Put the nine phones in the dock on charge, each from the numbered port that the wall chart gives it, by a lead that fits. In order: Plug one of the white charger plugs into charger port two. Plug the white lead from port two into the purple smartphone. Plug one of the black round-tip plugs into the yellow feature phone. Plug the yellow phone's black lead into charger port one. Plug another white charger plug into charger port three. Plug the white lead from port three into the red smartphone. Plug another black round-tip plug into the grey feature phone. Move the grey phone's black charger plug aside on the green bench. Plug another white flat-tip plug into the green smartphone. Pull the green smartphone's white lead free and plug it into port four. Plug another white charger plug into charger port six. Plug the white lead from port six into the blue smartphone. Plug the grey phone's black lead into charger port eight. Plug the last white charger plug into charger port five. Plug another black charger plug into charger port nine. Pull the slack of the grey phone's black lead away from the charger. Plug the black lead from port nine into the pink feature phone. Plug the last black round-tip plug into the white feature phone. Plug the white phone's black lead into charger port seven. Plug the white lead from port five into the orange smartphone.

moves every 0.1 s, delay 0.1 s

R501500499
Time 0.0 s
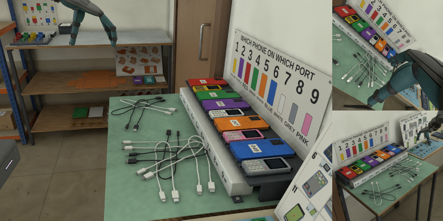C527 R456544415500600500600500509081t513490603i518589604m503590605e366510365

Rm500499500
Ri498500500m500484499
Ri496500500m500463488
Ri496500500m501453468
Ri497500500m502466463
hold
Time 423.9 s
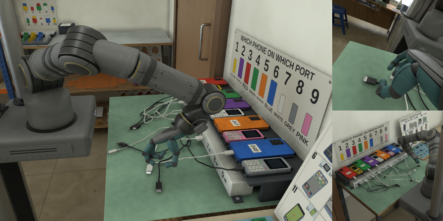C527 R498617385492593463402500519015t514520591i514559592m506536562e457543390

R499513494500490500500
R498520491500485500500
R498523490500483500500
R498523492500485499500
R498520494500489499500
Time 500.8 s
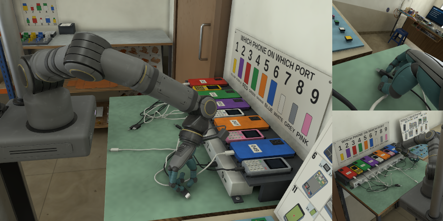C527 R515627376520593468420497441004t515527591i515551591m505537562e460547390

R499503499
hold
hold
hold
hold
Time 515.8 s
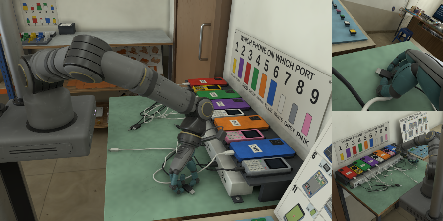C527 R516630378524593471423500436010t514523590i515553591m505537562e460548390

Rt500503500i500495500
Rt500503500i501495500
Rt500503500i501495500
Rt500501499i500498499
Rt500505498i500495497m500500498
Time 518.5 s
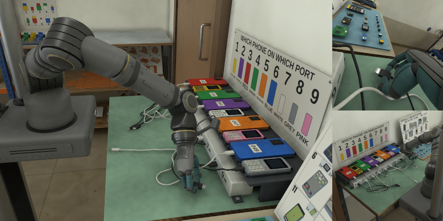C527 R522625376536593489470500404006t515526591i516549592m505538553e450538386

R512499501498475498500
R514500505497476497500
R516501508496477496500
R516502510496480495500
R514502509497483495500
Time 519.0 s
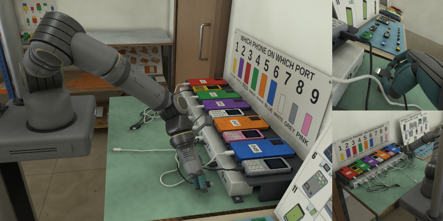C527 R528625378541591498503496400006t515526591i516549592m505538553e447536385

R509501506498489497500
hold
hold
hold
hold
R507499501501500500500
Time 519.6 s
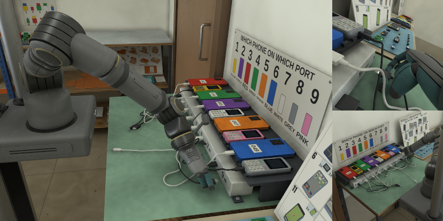C527 R530625379544590500513494401006t515526591i516549592m505538553e447536385

R513499502502500500500e505507499
R515500503e506509499
R513500503502500500500
R510500502
R508499501
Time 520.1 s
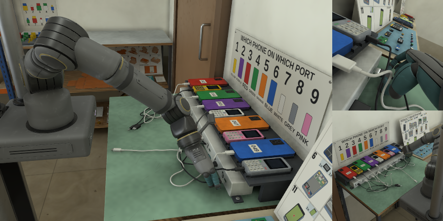C527 R535625380544590502513496401006t515525591i516549592m505538553e449539385

R506500501
Rt501508497
Rt502510496i501490495
Rt502511496i501489494
Rt502512495i501488493
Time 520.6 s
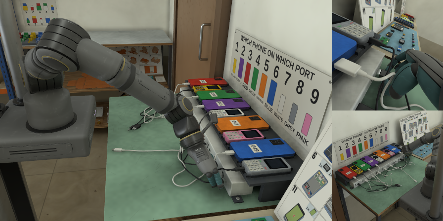C527 R536625380544590502513496401005t513526590i516549592m505538553e450539385

Rt503514494i502487492
Rt503515493i502485491
hold
hold
hold
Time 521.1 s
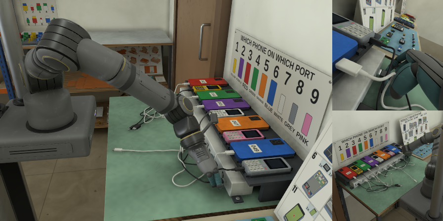C527 R536625380544590502513496401005t513526590i515549593m505538553e450539385

Rt504518491i504483489
R502500501t505523486i505478483
R503500501t505524485i506478482
R504500501
R505499502
R506499502
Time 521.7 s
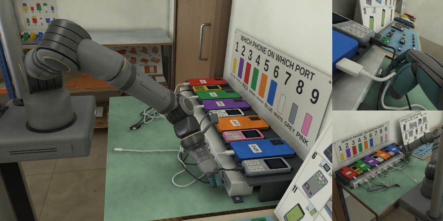C527 R536625380544590502513497401004t512527590i515549592m505538553e450540385

R507499502
R508499502
hold
hold
hold
R504498501
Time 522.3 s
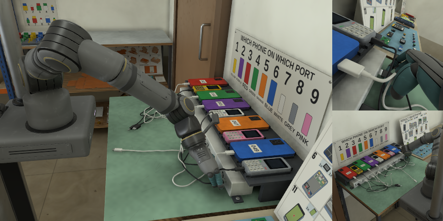C527 R537625381544590502512497401004t510527590i515549592m505538553e451540385

R502498501t507522488i505479485
R502497501t507520489i505480486
hold
Ri504481487
R504498500t506519490
R504498501
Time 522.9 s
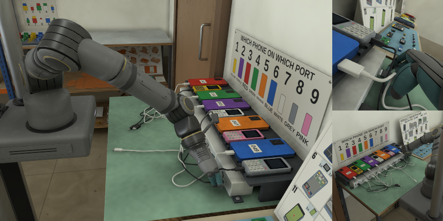C527 R537625381544590503512497401004t511527590i515549593m505538553e450539385

R505498502
R505498501
R506498501
hold
R506498502
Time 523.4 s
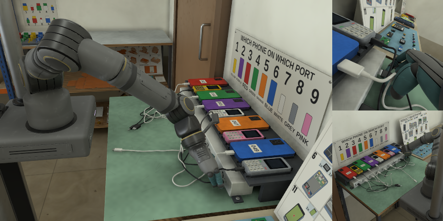C527 R537625381544590502512497401004t511527590i515549593m505538553e450540385

hold
R506498502
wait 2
R503499501503499500500t506516492i503483489
R501499500505498501500t506515493i503485490
R500498500505498501500t506514494i503485491
Ri502486492
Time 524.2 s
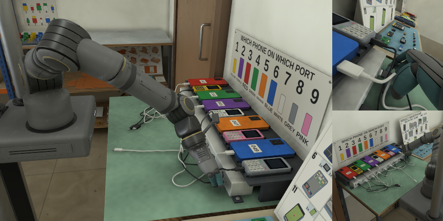C527 R537625381543590506513500401004t511527590i516549593m505538553e449539385

Rt505513494
R502499502i502487492
R503498501
Rt503513495i501487492
R504498500t503512495
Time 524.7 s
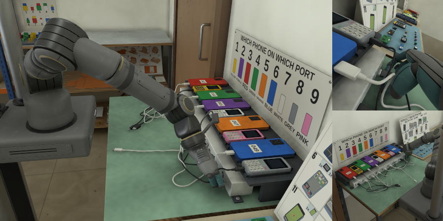C527 R536625380543590508514502401005t513526590i517549593m505538553e449539384

R504499500
R504500500
R504500501
hold
R503499502
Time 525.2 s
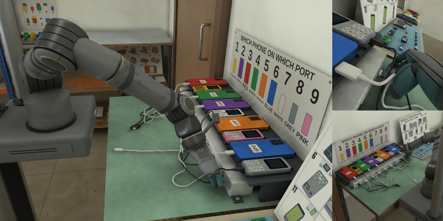C527 R537625380543590508514502401005t511526590i515549593m505538553e449539385

R504498502
R504498501
hold
R505499501
hold
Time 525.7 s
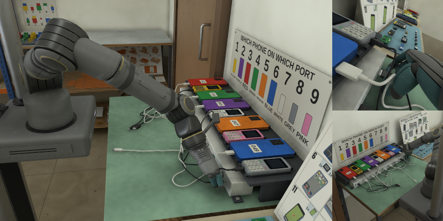C527 R537625381543590508514502401005t511526590i515549593m505538553e449539385

hold
hold
hold
R505499502t505515493i503485491
Rt506521488i504479485m500500501
R506499502t507525485i506477481
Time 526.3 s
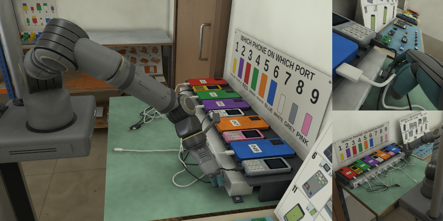C527 R537625380543590508514502401004t511527590i515549593m505538553e449539385

R506499502m500499500
R506499503m500500499
R507499504
hold
R508499503
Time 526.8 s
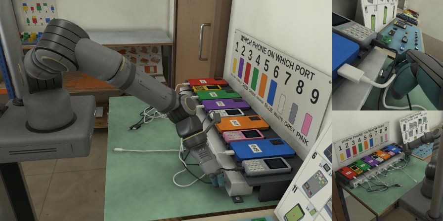C527 R538625381543590508513502401004t510527590i515549593m505538553e450540385

R508499503
R508499504
R508499504
hold
hold
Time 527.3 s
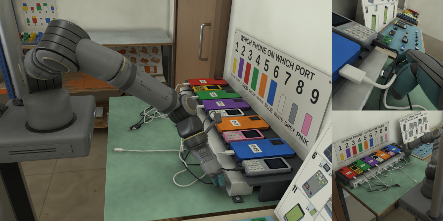C527 R538625381543590508513502401004t509528590i515549593m505538553e450540385

hold
R504499503t509522487i506477482
R502499503i506478483
R502498503t508521488i505478484
R503498504i505479484
R503499504
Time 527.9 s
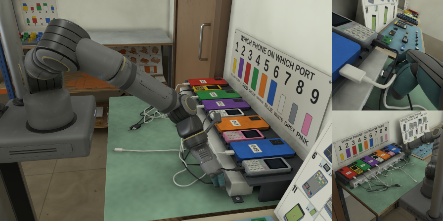C527 R538625381543590508514502401004t509528590i515549593m505538553e450539385

R504500504t508520489
hold
R505499505
hold
R506498504
R506498505
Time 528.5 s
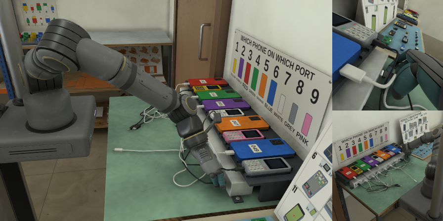C527 R538625381543590508513502401004t509528590i515549593m505538553e450539385

R507499505
hold
R507499505
Ri505479485
hold
R507499505
hold
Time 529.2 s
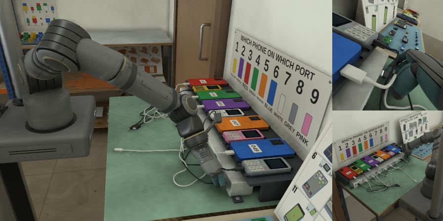C527 R538625381543590508513502401003t508528590i515549593m505538553e450540385

hold
R504499503t508516492i504482488e500502498
R502499501t508515493i504483489
R500500501t507510495i502489492m500499502
R500499501t506501500i500500496m500498506
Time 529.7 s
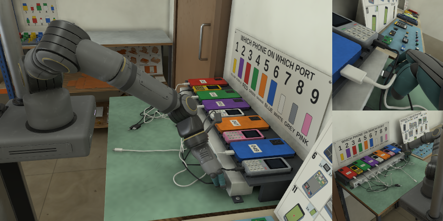C527 R538625381543590508514502401004t509527590i515549593m505538553e450540385

Rt505495501i499508499m500499506
R501499500t504493501i499508499m500500505
R500500500t502493501i499508500m500500505
R498500499500499501500t502495500i500503500
R496500500499498503500m500500502
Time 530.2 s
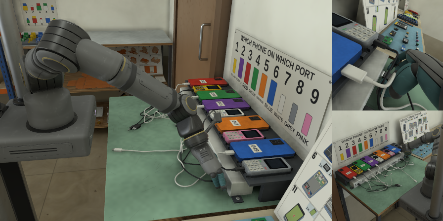C527 R538625381543590508514502401015t514520591i514559591m505536562e449540384

R494500500498497504500i500499500
R494500500498497504500
R494500499498497504500t500501500
R496500499t499501500
R497500500499499502500t499501500
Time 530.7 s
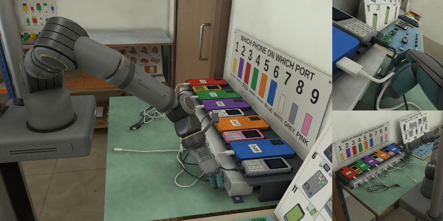C527 R536625381538592507518500402015t515519591i514558591m505536562e449538385

R499500500t499501500
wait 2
Rt500501500
Rt500503500i500497500
Rt500505500i500495500
R501499501
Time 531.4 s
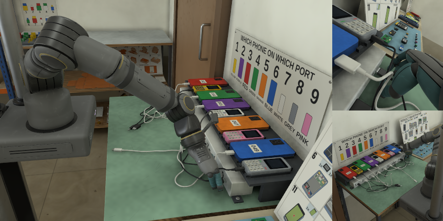C527 R535625381537593507518500402012t514522591i514557591m505536562e449538385

Ri500495500
Rt500498500i501495500
Rt500497500i501495500
R500500500t500498500i500499500
Rt500503499i500498499
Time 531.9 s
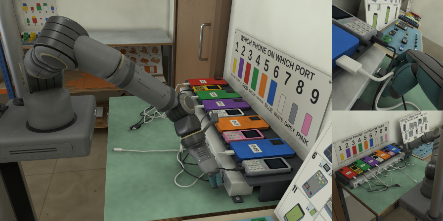C527 R535625381537593507518500402008t514522591i515550592m505536562e449538385

Rt501507497i501495497m500500498
Rt501508497i501493497m500500497
Rt501507497
Rm500500497
Rt501507498
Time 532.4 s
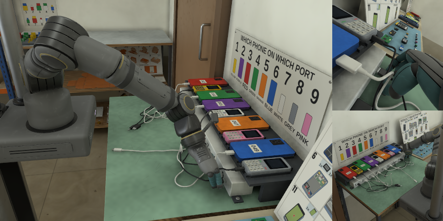C527 R535625381537593507518500402005t515525590i515549592m505536558e449538385

Rt501507497i502493496m500500497
hold
hold
Rt500507497m500500497
Rt501512495i501488494
R502500501t502518491i503483489m500501498
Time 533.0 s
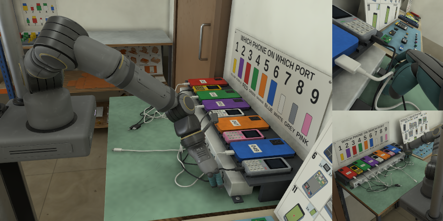C527 R535625381537593507518500402005t515525590i516550592m505536555e449538385

R503500501t502519490i503482488
R503500501m500501499
R503499501
R504499501
R505499501
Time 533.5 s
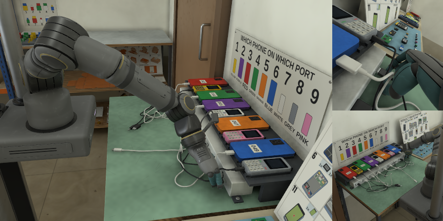C527 R535625381537593507518500402005t514526591i515549592m505538553e449538385

hold
R505500502
R506501503
hold
R506500503
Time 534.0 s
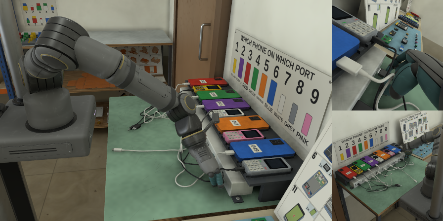C527 R536625381537593507518500402005t513526591i515549592m505538553e449539385

R506499503
R507499503
hold
R507500503
hold
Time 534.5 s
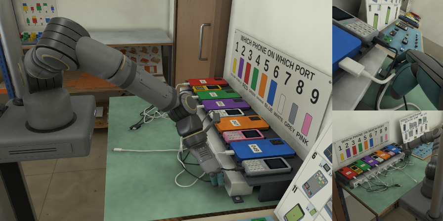C527 R536625381537593507518500402005t512526590i515549592m505538553e450539385

hold
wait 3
R504501502
R502501501
R502502501
R503502501
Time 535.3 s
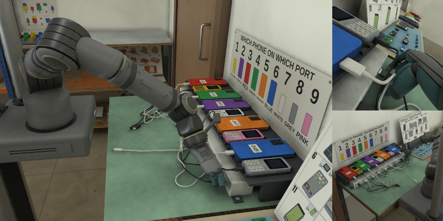C527 R537625381537593507518500402005t512526590i515549592m505538553e450539385

R504502501
hold
R505502501
R505501502
R506501502
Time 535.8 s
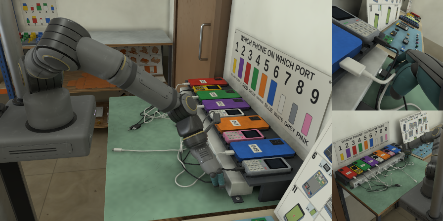C527 R537625381537593507518500402005t512526590i515549592m505538553e450539385

hold
R507501502
hold
R505500502
R505500502
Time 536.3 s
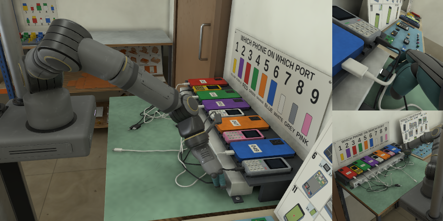C527 R538626381537593507518500402004t511527590i515549592m505538553e451540386

hold
R505500502
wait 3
R505500502
hold
R506499503
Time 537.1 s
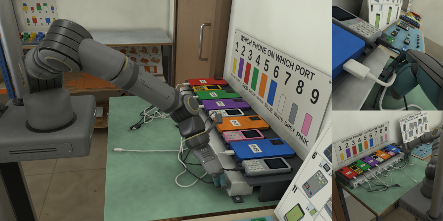C527 R538626381537593507518500402004t511527590i515549591m505538553e451540386

hold
hold
hold
R503500501t505516492i503484490
R501500500t505515493i503485491
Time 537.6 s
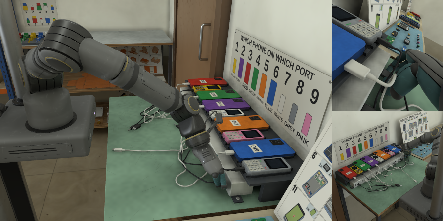C527 R538626381537593507518500402004t511527590i515549592m505538553e451540386

R499499500t505514494i503486492
R498499500t504513494i502487493
hold
R499500500t503513494
Rt503512495i502487493
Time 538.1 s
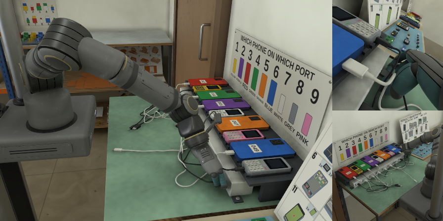C527 R537625381537593507518500402004t513526590i516549592m505538553e450539386

hold
hold
Rt502511495i502490494m500500501
Rt502504498i501498497m500499504
Rt501497500i499507499m500499507
Rt501493502i499510500m500501506
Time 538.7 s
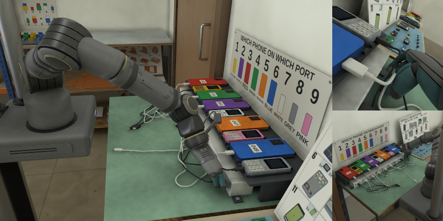C527 R537626381537593507519500402006t514525590i515551591m505537557e450539386

Rt501493502i499509500m500500505
Rt500495500m500500504
Rt500499499i500501500
Rm500500501
Rt500501499
hold
R497494499e495498498
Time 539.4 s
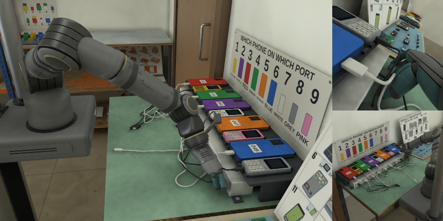C527 R537626381537593507518500402016t514520590i514559591m505537563e450539386

R492484498e488490498
R485471496502500501500e477479499
R477460495505499501500e466469500
R471458502505499502500
R467461516501500503500
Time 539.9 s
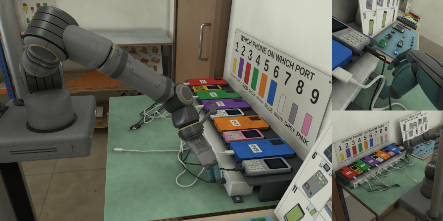C527 R531614380536593510519504402016t514520590i514559591m505537563e441531385

R468469533497500504500
R470477545495500505500
R474485553496500505500e496479524
R479494558e504487521
R484501560499501503500e512494517
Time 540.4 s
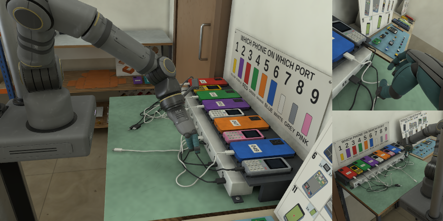C527 R519605397532595506519500402016t514520590i514559591m505537563e435519395

R488507560e519500515
R491509555e522503513
R493510548e522505511
R496507535
R498504520
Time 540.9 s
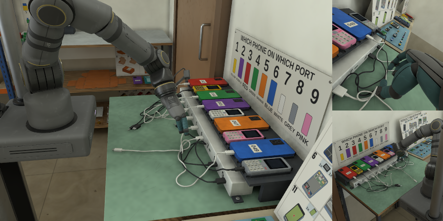C527 R515608418531595506518500402016t514520590i514559591m505537563e443520400

hold
hold
hold
hold
R510504499t500504500i500495500
R520509497
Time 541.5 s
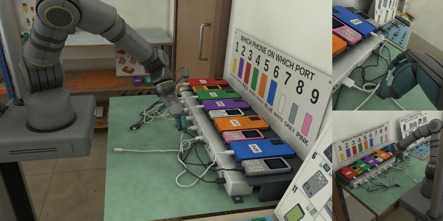C527 R515609420530595506518500402014t514520590i514558591m505537563e445521401

R529513496t501504500
R531516495
R528518496t500499500i500499500
R523520498t500501499i501496498m500500498
R516521499t500501500i500499500m499500500
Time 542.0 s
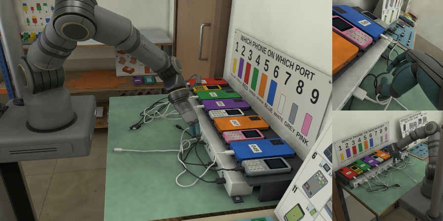C527 R526615419530595506518500402009t514524590i515553591m505537562e454528400

R511521500t500501500i500498500
R507519501500499499500t500501501i499502501m500500501e512515498
R505516501
R505514501i500501500
R504512500
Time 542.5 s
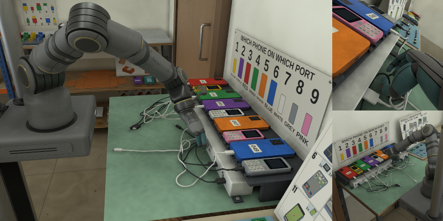C527 R530623419530595506519500402008t514525591i515554591m505537562e459534400

R503508500
hold
hold
Rt500499500
hold
